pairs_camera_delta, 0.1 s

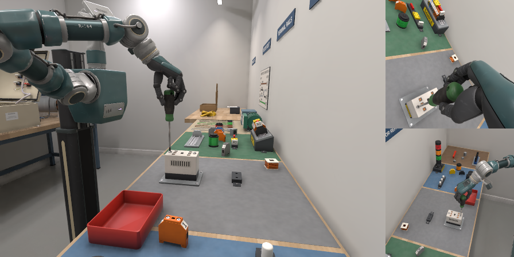R -75 -88 689, 3 99 17, 90 -10 42, 24, tips 16 27 124, 24 67 125, 6 66 125, -10 43 56, -22 42 51. Base. Camera 302, 0 -98 -19

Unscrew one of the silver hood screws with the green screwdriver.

position x=+0 y=+3 z=+0 rotation rx=+0.5 ry=-25.1 rz=-4.4 grip=-15 thumb thumb_x=+2 thumb_y=+24 thumb_z=-8 index index_x=-2 index_y=-16 index_z=-5 middle middle_x=+0 middle_y=-8 middle_z=-2 ring ring_x=+0 ring_y=+0 ring_z=+0 little little_x=+0 little_y=+0 little_z=+0 | base forward=+0 left=+0 turn_left=+0.0
